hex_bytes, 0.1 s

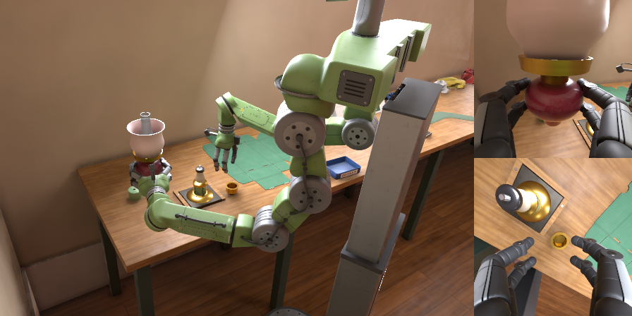R -7 821 1306, 0 100 0, 35 0 94, 58, tips 18 -37 147, 18 37 147, -18 37 146, -18 -37 146. L -256 708 1086, -32 -1 95, 95 0 32, 71, tips 19 45 147, 18 -43 146, -18 -41 147, -18 43 147. Base. Camera 972, 3 52 86, 100 -5 0

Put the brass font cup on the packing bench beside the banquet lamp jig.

8E876C7738037FE7A08A48008008008008008008008008008008008008008008008008008008D0800800800800800800800800800800800800800800800
